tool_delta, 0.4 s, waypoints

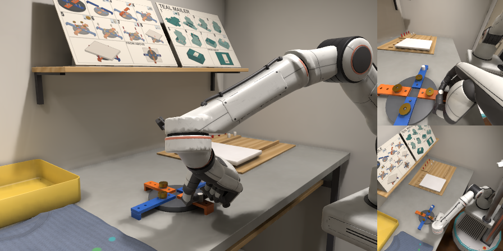R 28 336 756, -27 88 38, 82 0 57, 1, tips 25 50 153, 26 82 155, 9 63 89, -14 61 80, -31 59 72. Base. Camera 358, 0 18 98, 100 0 0

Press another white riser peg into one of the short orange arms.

R502500497499500500499t502524488i505477487m500500500r500500500l501499500
